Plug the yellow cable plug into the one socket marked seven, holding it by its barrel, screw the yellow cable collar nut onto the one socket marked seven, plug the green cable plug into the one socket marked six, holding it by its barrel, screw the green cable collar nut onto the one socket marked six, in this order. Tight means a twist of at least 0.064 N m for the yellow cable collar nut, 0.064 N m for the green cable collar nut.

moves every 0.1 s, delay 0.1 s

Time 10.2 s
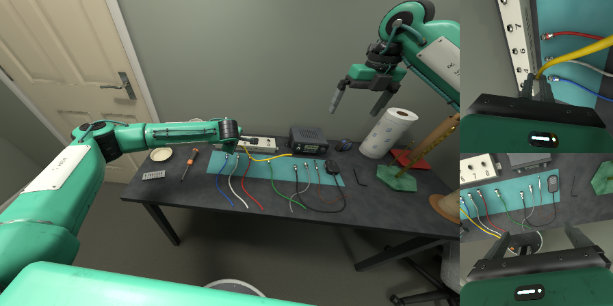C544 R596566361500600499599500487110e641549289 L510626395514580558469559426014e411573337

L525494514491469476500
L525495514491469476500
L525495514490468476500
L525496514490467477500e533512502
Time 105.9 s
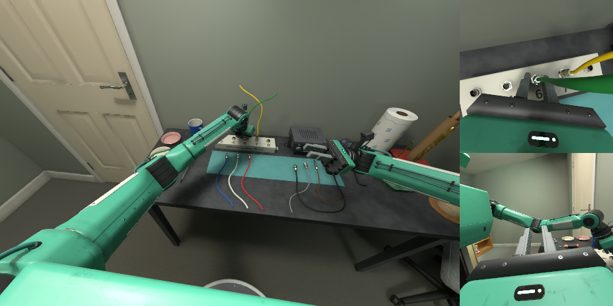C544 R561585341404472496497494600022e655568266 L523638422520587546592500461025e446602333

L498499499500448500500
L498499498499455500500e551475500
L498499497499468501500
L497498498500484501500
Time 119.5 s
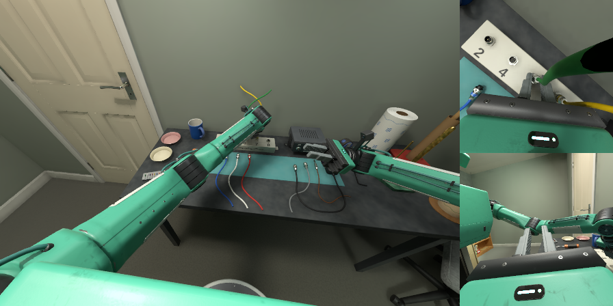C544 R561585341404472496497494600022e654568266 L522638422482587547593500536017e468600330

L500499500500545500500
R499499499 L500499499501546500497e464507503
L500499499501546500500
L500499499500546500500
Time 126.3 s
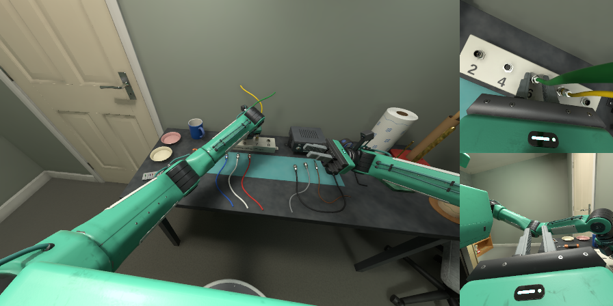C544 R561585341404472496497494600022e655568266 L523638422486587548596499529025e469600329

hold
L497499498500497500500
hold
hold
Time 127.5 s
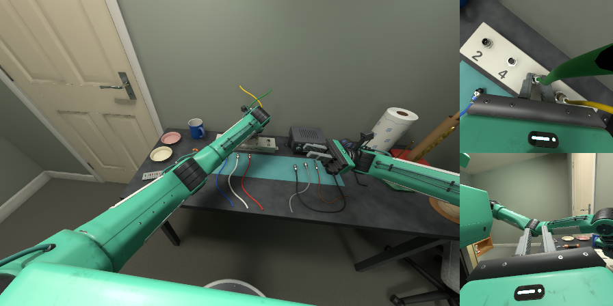C544 R561585341404472496497494600022e655568266 L523638422490587549598500521017e462605328

L500499500501545500500
L500499500501546500500
L500498499501546500500
L500498499501546500500
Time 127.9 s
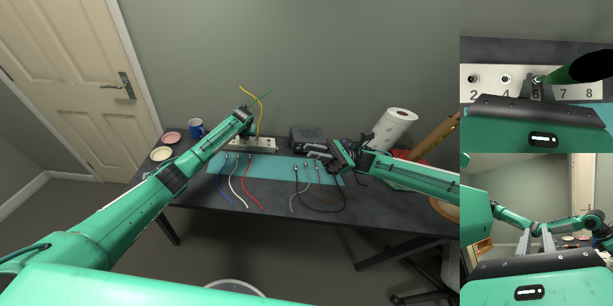C544 R561585341404472496497494600022e655568266 L523638422522587544590499457017e449608330

L500498499501546500500
L500498499501546500500
L500499499501546500500
L500499499502542500500
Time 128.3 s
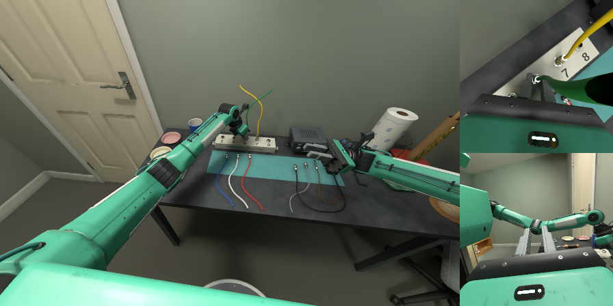C544 R561585341404472496497494600022e655568266 L524638422546587521543498410017e449600333

L500499499502536500500
L500499499502523500500
L499499499501510500500
hold
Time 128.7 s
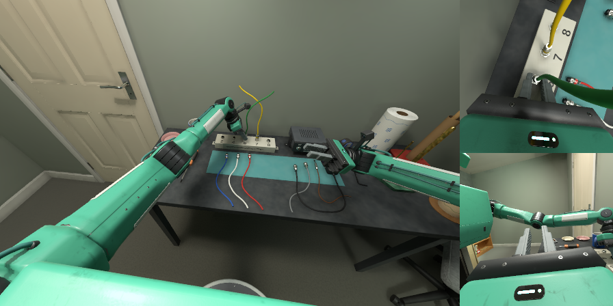C544 R561585341404472496497494600022e655568266 L524638421550586500501499400017e457589337

hold
L499499499501500500500
hold
L499499500501498500510
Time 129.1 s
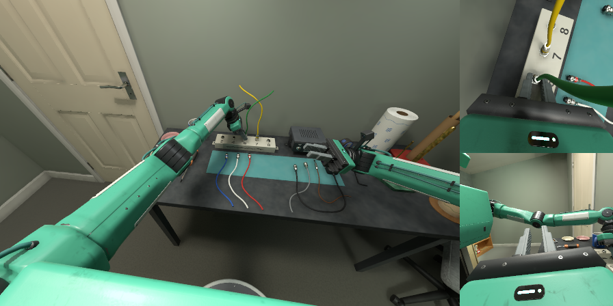C544 R561585341404472496497494600022e655568266 L524638421550586500500500400017e457589336

L499499500500490500508
L500499499500479500500
L498499499500465500500e480537487
L497498500500454500500
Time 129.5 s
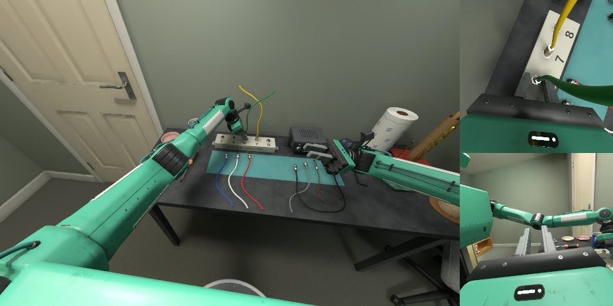C544 R561585341404472496497494600022e655567266 L524638421549587510521500402027e450599333

L498498500500447499500
L499499500500445499500
L499500500500445499500
L499499500499445499500
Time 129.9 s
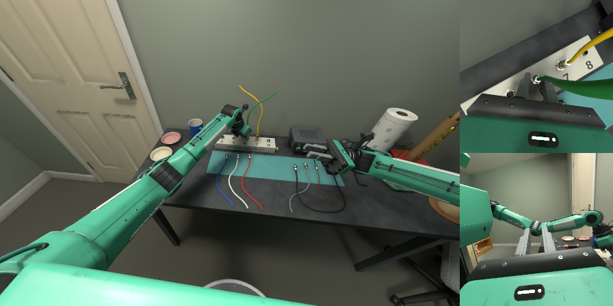C544 R561585341404472496497494600022e655568266 L523638422528587541583500444025e451609329

L498500499499445500500
L498499499499446500500e544480501
L499499498500452500500
L498498498500460501500
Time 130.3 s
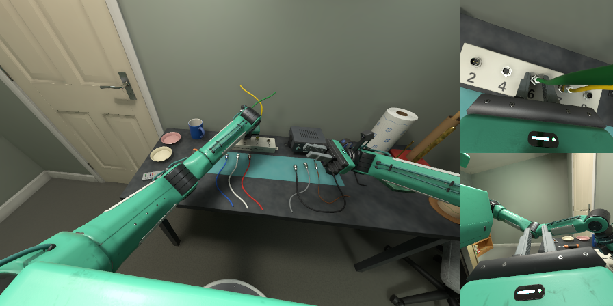C544 R561586341404472496497494600022e655568266 L523638422491587549598499519025e467603328

L498499498500477501500
L498498498500491500500
hold
hold
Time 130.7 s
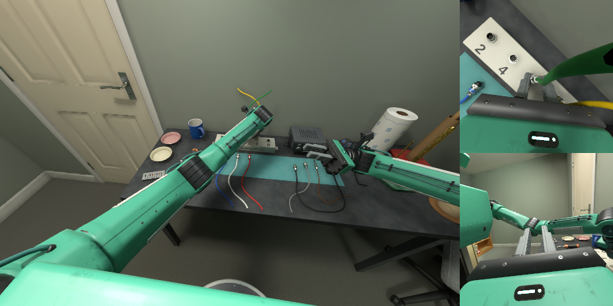C544 R561585341404472496497494600022e654568266 L522638422477587544588500547025e473598328

hold
hold
L500499499500508500490
L499500499500517500500
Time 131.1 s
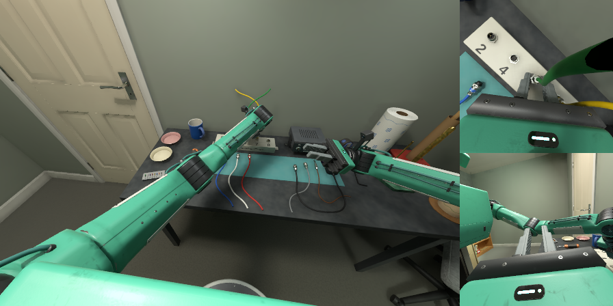C544 R561585341404472496497494600022e655568266 L522638422477587544589500546025e473598328

L498500500500529500500
L500500500500539500500e463518501
L500500500500545500500
L500500499500547500497
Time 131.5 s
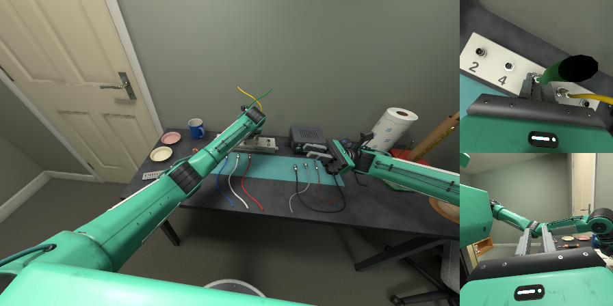C544 R561585341404472496497494600022e655568266 L523638422496587550600500509017e462606328

L500500499501546500500
L500500499501546500500
L500499499501546500500
L499499499501545501500
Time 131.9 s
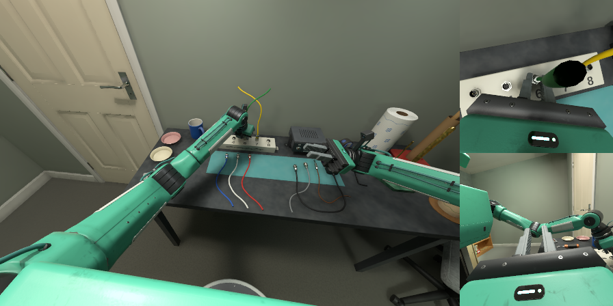C544 R561585341404472496497494600022e655568266 L523638422532586539578499438017e448607330

L500500499501546501500
L500500499501544501500
L500500499501540500500
L500500499501533500500
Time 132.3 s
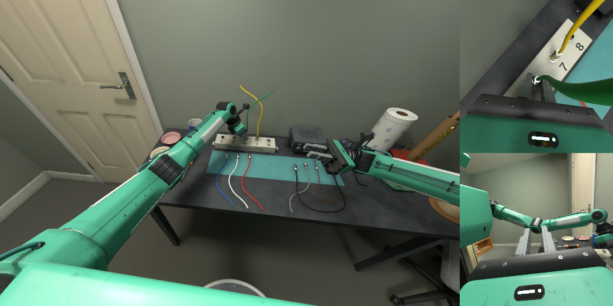C544 R561585341404472496497494600022e655568267 L524638422549586511524499403017e453596335

L500500499501520500500
hold
hold
hold
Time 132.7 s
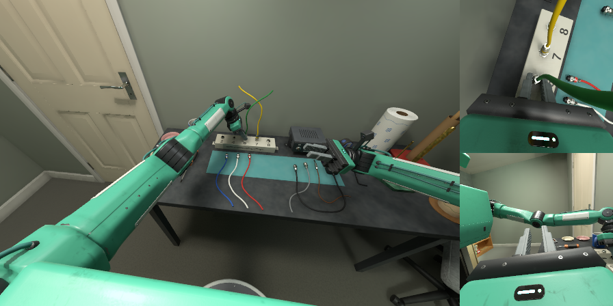C544 R561585341404472496497494600022e655568267 L524638422551586499500499400017e458589337

hold
L499500500501491500508
L499500500501480500500
L499500500500465500500e481539487
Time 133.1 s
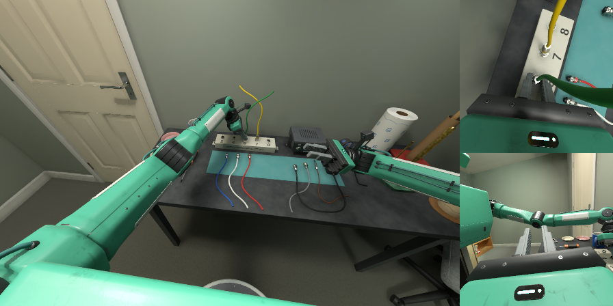C544 R561585341404472496497494600022e655568267 L524638422550586502504499400021e456591336

L498498499500454500500
L498498499500448500500
L499498500500445499500
L499499500500445499500
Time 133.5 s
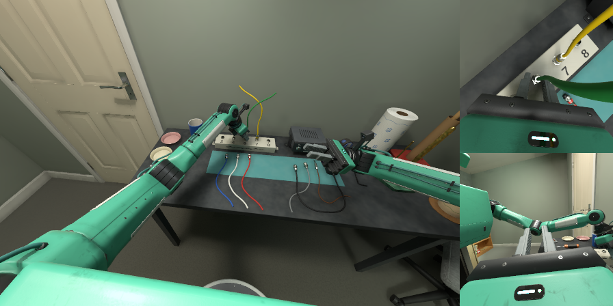C544 R561585341404472496497494600022e655568266 L523638422539587530561500421025e449607330

L499500500499445499500
L499500500499445500500
L498499499500445500500e544481502
L498499498500451500500
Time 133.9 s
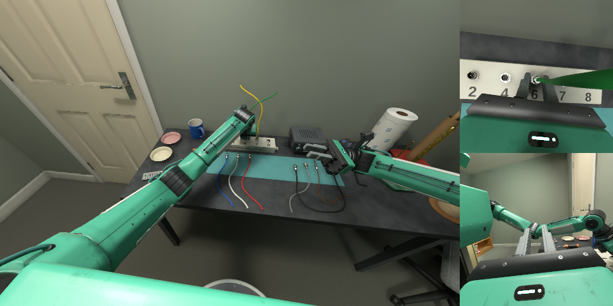C544 R561585341404472496497494600022e655568266 L523638422506587549599499489025e459609327

L498499498500458500500
L498499498500475500500
L499498498500490500500
hold
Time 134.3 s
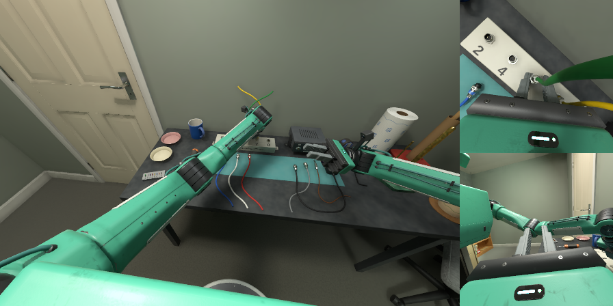C544 R561585341404472496497494600022e654568266 L523638422478587545589499545025e473600327

hold
hold
hold
L498499499500508500490
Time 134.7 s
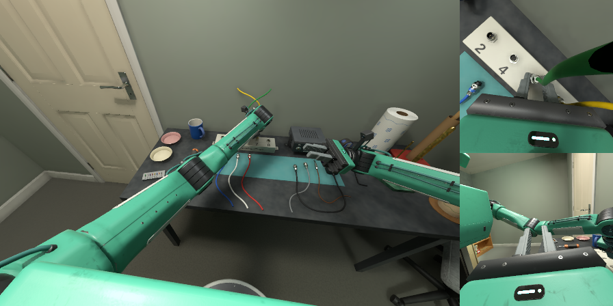C544 R561585341404472496497494600022e655568266 L523638422477587545589499546025e474599327

L498499499500517500500
L499500500500529500500
L500499500500540500497e464518501
L500499500500545500500
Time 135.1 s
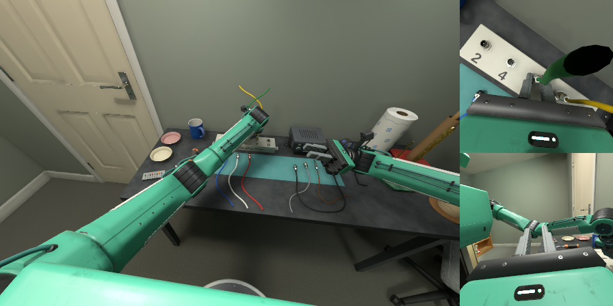C544 R561585341404472496497494600022e655568266 L523638422488587548597500524017e467605327

L500499500501546500500
L500499499501546500500
L500499499501545500500
L500499499501545501500
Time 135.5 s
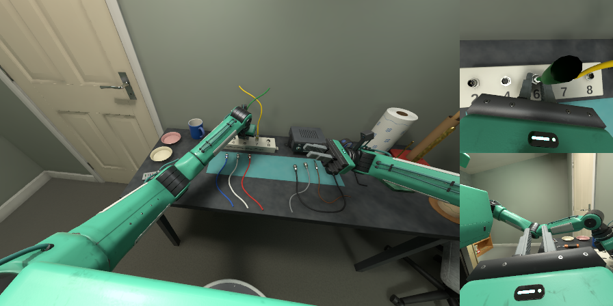C544 R561585341404472496497494600022e655568266 L523638422522587545591499459017e452610328

L500499499501546501500
L500499499501546500500
L500499499501544500500
L500499499501540500500
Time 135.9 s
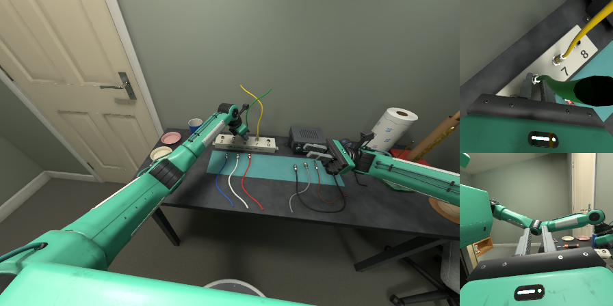C544 R561585341404472496497494600022e655568266 L524638422547586518539499408017e451600333

L500499499501533500500
L500499499502520500500
hold
hold
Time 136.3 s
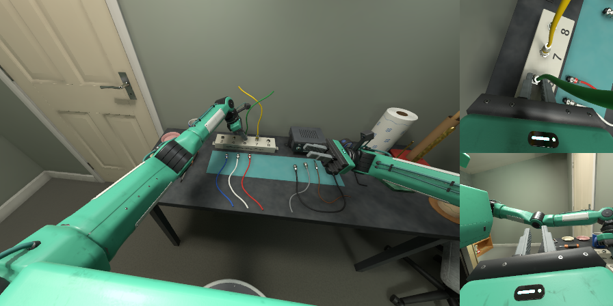C544 R561585341404472496497494600022e655568266 L524638421551586499501499400017e458590336

hold
hold
hold
L499499500500491500508
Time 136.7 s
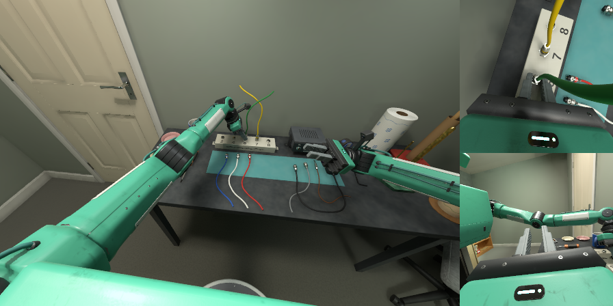C544 R561585341404472496497494600022e655568266 L524638421551586499500499400017e458590336

L499499500500480500500
L499499499500465500500e481540487
L498498499500454500500
L498498500500448500500
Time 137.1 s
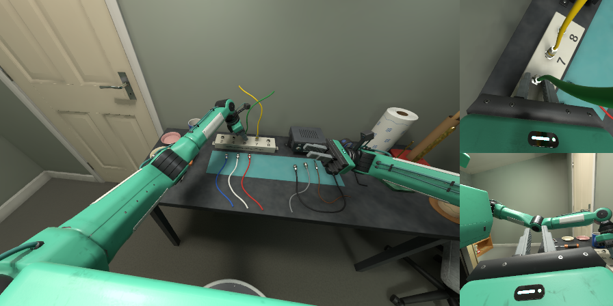C544 R561585341404472496497494600022e655568266 L524638421547587517536500407025e450604331

L499499500500446499500
L499500500500446499500
L499500500499445500500
L499499500499445500500
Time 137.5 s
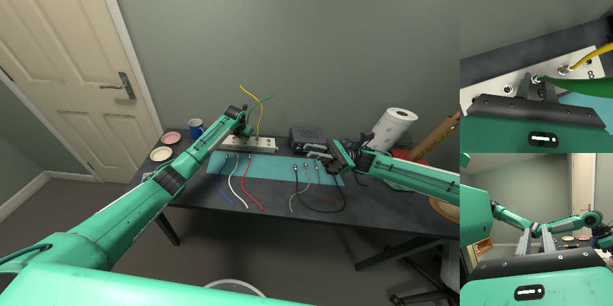C544 R561585341404472496497494600022e655568266 L523638422525587543587500451025e452610328

L498499499500445500500
L497499498500451500500e542474502
L498499498500459500500
L498498498500474500500
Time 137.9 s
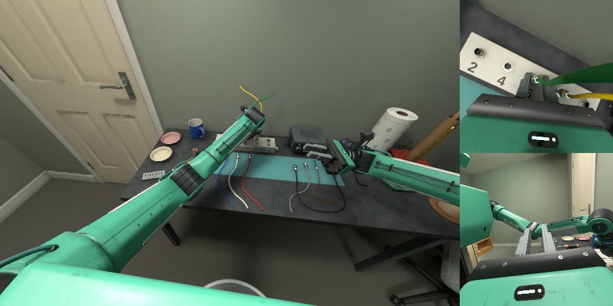C544 R561586341404472496497494600022e654568266 L523638422488587548597499525025e468605327

hold
hold
L498499499500500500500
hold
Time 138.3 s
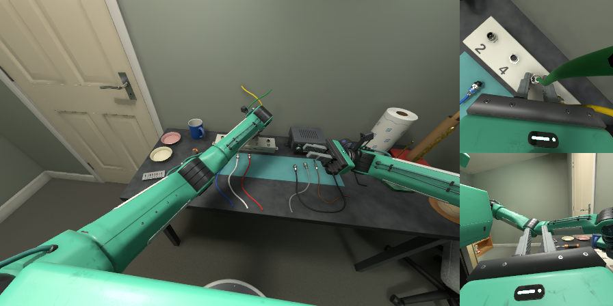C544 R561586341404472496497494600022e654568266 L522638422478587544589499546025e474600327

hold
hold
L499499499500508500489
L499499500500517500500
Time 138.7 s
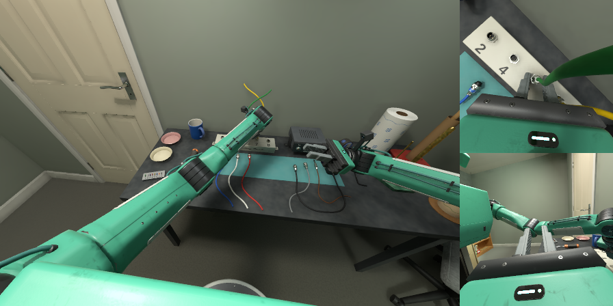C544 R561586341404472496497494600022e654568266 L522638422478587545589499545025e473601327

L498499500500529500500
L500499500500540500495
L500499500501545500500e463516502
L500499500501546500500
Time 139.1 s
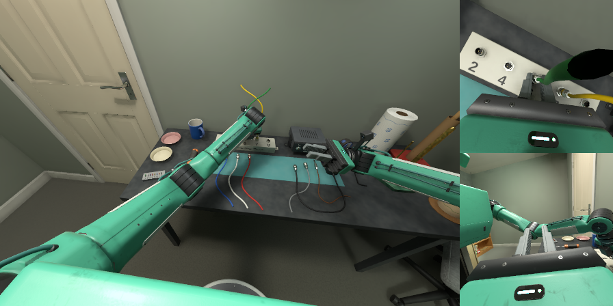C544 R561586341404472496497494600022e655568266 L523638422501587549600499500017e459609327

L500498499501546500500
L500498499501546501500
L500498499501545501500
L500498499501546501500
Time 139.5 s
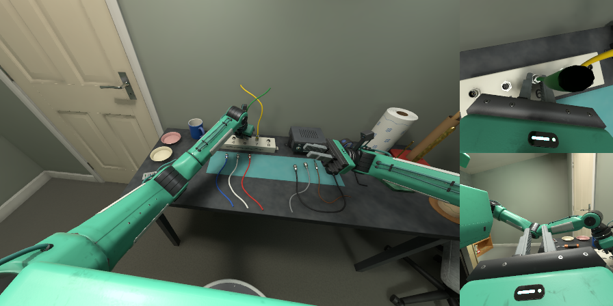C544 R561585341404472496497494600022e655568266 L523638422529587541583499445017e451610328

L500498499501546500500
L499499499501545500500
L499499499502540500500
L499499499502533500500
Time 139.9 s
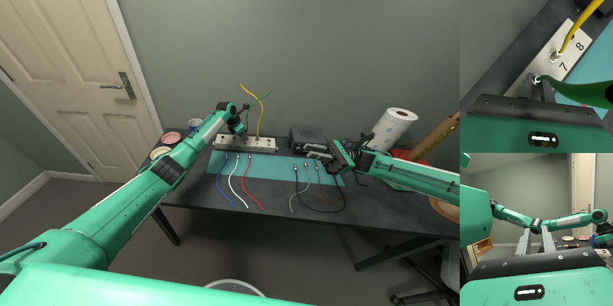C544 R561585341404472496497494600022e655568266 L524638422549586511523499403017e454596334

L499499499501519500500
L499499499501508500500
hold
hold
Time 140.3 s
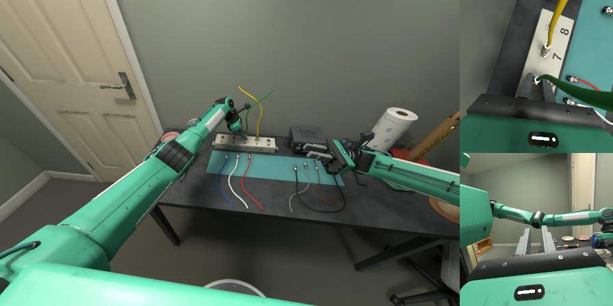C544 R561585341404472496497494600022e655568266 L524638421551586499500499400017e458590336

hold
hold
hold
L498499500500503500500
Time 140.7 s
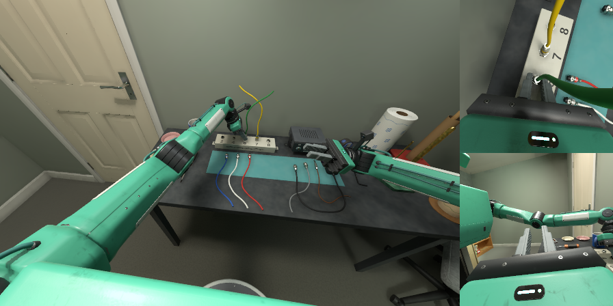C544 R561585341404472496497494600022e655568266 L524638421551586499500499400017e458590336

L498499499500506500500
L499499499501505500500
hold
hold
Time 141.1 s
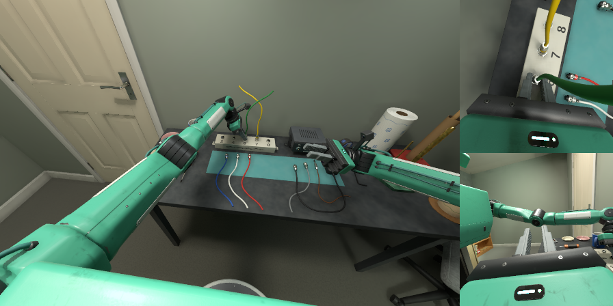C544 R561585341404472496497494600022e655568267 L523638421550586496494499400017e461585337

hold
hold
L498499500501500500513
hold
L499499499
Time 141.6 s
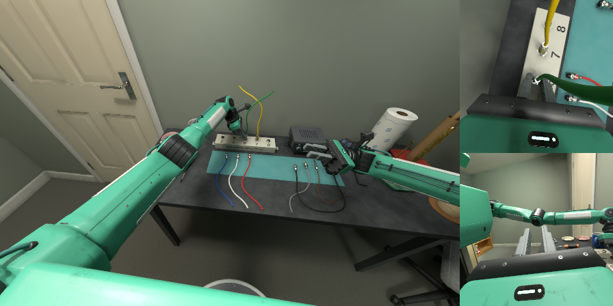C544 R561585341404472496497494600022e655568266 L523638422550586496493500400030e462584337

hold
hold
hold
hold
hold
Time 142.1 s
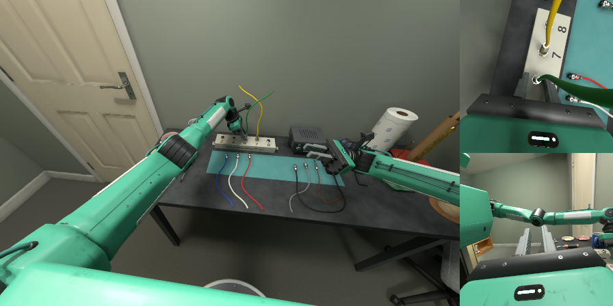C544 R561585341404472496497494600022e655568266 L524638422550586497493500400030e462585337

hold
L498499496
hold
L497499496
hold
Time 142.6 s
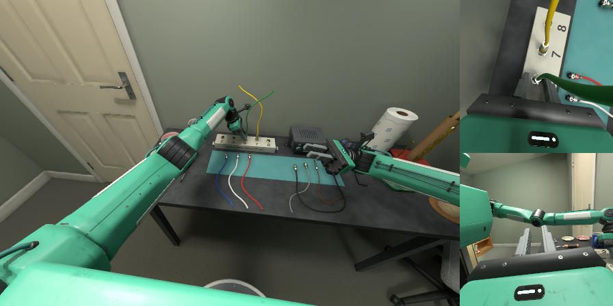C544 R561585341404472496497494600022e655568266 L523638421550586497493500400030e460587336

hold
L499497498500499500520
L497497498500497500500
L494496497500495500500
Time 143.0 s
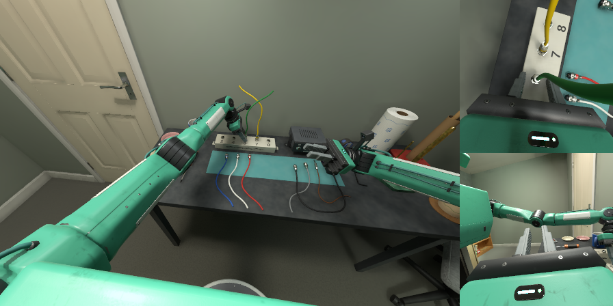C544 R561585341404472496497494600022e655568266 L523638421550586497494500400050e460587336

L489496496500490500500
L486494494500485499500
L485492490500478499500
L486490487500472500500
